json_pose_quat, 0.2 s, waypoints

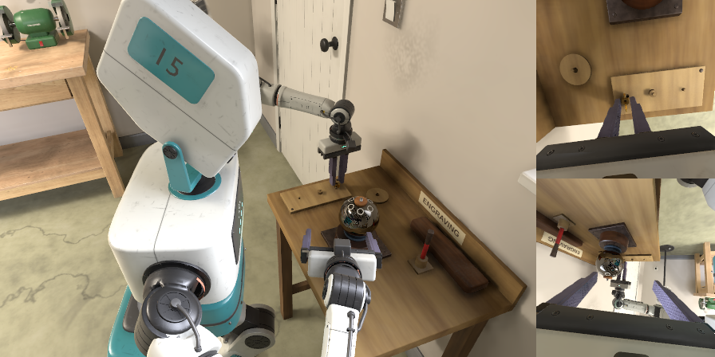R 365 45 191, 11 89 -44, -99 12 0, 128. L 423 437 41, 0 0 -100, -94 -35 0, 22. Base. Camera 238 -567 872, -4 78 -63, 100 1 -5
{"right": {"position": [0.365, 0.045, 0.191], "rotation": [0.398, -0.563, 0.633, 0.351], "gripper": 0.128}, "left": {"position": [0.423, 0.437, 0.041], "rotation": [0.001, 0.822, -0.569, 0.001], "gripper": 0.022}, "base": [0.000, 0.000, 0.000]}

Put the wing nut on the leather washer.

{"right": {"position": [0.366, 0.045, 0.191]}, "left": {"position": [0.423, 0.438, 0.038], "rotation": [0.000, 0.822, -0.569, 0.002], "gripper": 0.000}}
